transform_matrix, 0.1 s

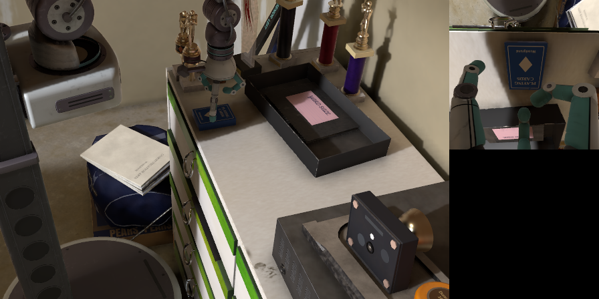R 388 -12 58, 0 0 -100, 65 76 0, 52, tips 0 -65 124, 14 8 90, -14 8 90. Camera -130 -925 801, 39 66 -65, 87 -48 3
matrix: -0.759 0.651 0.000 0.388 0.651 0.759 -0.001 -0.012 -0.001 -0.001 -1.000 0.058; gripper: 0.052; thumb: 0.000 -0.065 0.124; index: 0.014 0.008 0.090; middle: -0.014 0.008 0.090

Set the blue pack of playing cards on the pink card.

matrix: -0.759 0.651 -0.002 0.388 0.651 0.759 -0.005 -0.011 -0.002 -0.005 -1.000 0.049
